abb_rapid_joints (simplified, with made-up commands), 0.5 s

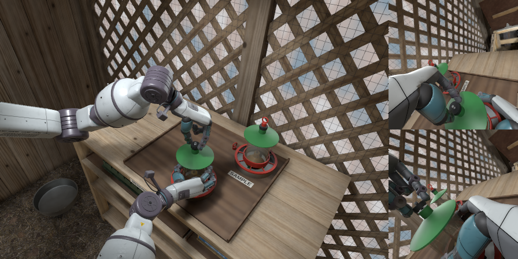R joints 50 16 -70 92 -21 -40 147, 717 240 103, 35 88 -31, 93 -37 0, 91, tips 23 4 153, 29 118 157, 6 113 155. L joints 48 33 -22 108 32 -95 26, 723 250 230, 0 1 -100, -100 3 1, 2, tips 5 -41 153, 40 -70 156, 9 -56 87. Torso joints 554. Base. Camera 554 -372 823, 19 74 -64, 97 -24 2
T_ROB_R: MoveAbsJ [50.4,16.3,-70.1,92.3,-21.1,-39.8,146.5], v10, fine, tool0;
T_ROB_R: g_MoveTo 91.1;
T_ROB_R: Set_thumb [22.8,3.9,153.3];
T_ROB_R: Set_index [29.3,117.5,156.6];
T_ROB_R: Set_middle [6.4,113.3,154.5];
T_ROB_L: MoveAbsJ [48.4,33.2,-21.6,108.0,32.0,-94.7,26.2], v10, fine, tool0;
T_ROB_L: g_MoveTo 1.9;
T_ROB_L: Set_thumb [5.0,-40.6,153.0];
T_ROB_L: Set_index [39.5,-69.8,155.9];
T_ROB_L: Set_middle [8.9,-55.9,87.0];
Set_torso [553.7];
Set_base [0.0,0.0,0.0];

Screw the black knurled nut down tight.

T_ROB_R: MoveAbsJ [50.5,16.2,-70.1,92.2,-20.9,-39.7,146.5], v10, fine, tool0;
T_ROB_R: g_MoveTo 76.3;
T_ROB_R: Set_thumb [18.9,13.9,153.3];
T_ROB_R: Set_index [29.4,117.6,156.5];
T_ROB_R: Set_middle [6.5,105.3,154.5];
T_ROB_L: MoveAbsJ [48.3,33.3,-21.5,107.9,32.0,-94.5,26.1], v10, fine, tool0;
T_ROB_L: g_MoveTo 17.9;
T_ROB_L: Set_thumb [15.3,-28.5,153.0];
T_ROB_L: Set_index [28.8,-80.8,155.8];
T_ROB_L: Set_middle [8.9,-55.9,87.1];
